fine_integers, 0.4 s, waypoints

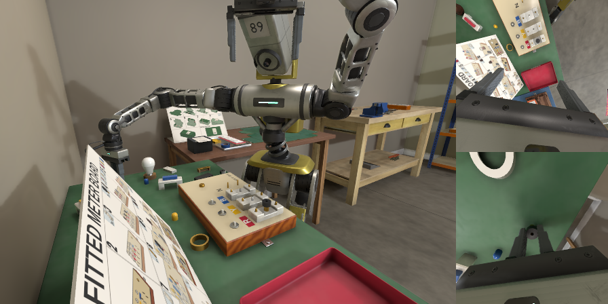R 401 -520 827, 0 0 -100, 0 -100 0, 22. L 449 111 1238, 0 1 -100, -42 91 1, 110. Base. Camera 895 288 1183, -82 -48 -29, -50 86 -2
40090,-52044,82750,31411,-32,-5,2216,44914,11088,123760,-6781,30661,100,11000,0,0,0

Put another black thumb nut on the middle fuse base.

39822,-48740,86582,31342,2043,56,1,44902,11077,123745,-6780,30662,101,11000,-1,-1,0
